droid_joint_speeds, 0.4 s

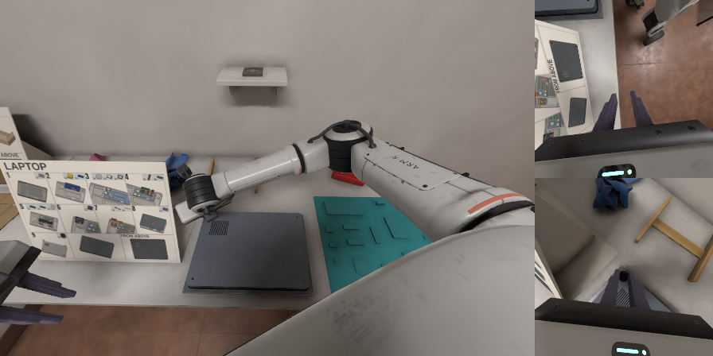R joints 76 13 -99 93 -133 72 80, 523 10 851, 46 7 -89, 15 -99 1, 20. L joints 75 73 -83 120 -97 86 118, 375 327 918, 0 0 -100, -94 33 0, 31. Torso joints 399. Base. Head -24 47. Camera 143 -32 1368, 62 -28 -73, -41 -91 0

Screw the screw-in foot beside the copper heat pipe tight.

[0.00, 0.00, 0.00, -0.01, 0.00, 0.00, 0.00, 0.73, 0.00, 0.00, 0.00, 0.00, 0.00, 0.00, 0.00, 0.75, 0.000, 0.000, 0.000, 0.000, 0.00, 0.00]
